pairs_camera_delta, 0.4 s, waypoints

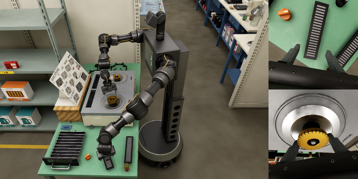R -177 76 1555, 23 92 32, 89 -33 32, 80. L -184 448 1296, -8 55 83, 93 -27 26, 74. Base. Camera 2120, -4 -76 -65

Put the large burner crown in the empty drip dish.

R: position x=+0 y=+1 z=+0 rotation rx=-0.1 ry=+0.0 rz=+0.1 grip=-10 | L: position x=+1 y=-1 z=+0 | base forward=+0 left=+0 turn_left=+0.0
